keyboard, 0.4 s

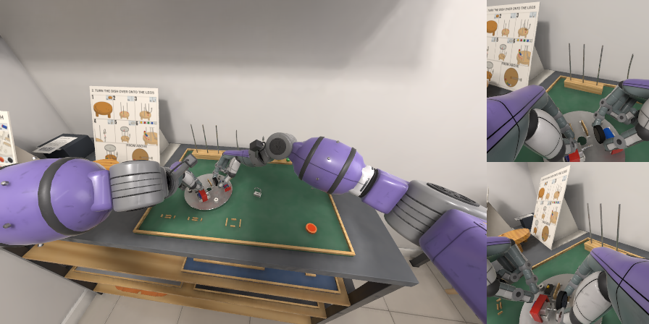R -79 361 358, -57 73 -38, -54 0 84, 12, tips 14 28 125, 15 65 126, 7 45 65, -10 42 58. L -129 350 324, 42 86 27, 55 0 -84, 0, tips 15 -39 123, 17 -53 125, 6 -44 70, -10 -40 62. Base. Head 0 39. Camera 425, 0 63 78, 100 0 0

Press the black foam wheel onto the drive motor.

R> x12 thumb 0 1 -1 middle 0 0 2 ring 0 -1 1 L> f6
